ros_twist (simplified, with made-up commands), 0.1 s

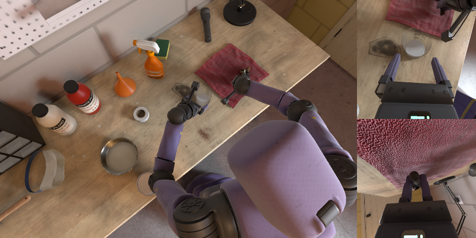R 495 -202 32, 49 -31 -81, 75 63 21, 18. L 431 20 94, 45 -59 -67, -80 -61 0, 68. Camera 94 168 895, 34 -6 -94, -28 -96 -4

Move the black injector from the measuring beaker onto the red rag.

right_twist: {linear: {x: 0.000, y: 0.000, z: 0.000}, angular: {x: 0.00, y: 0.00, z: 0.00}}
right_gripper: {position: 0.030}
left_twist: {linear: {x: 0.037, y: -0.039, z: -0.060}, angular: {x: 0.00, y: 0.00, z: 0.00}}
left_gripper: {position: 0.068}
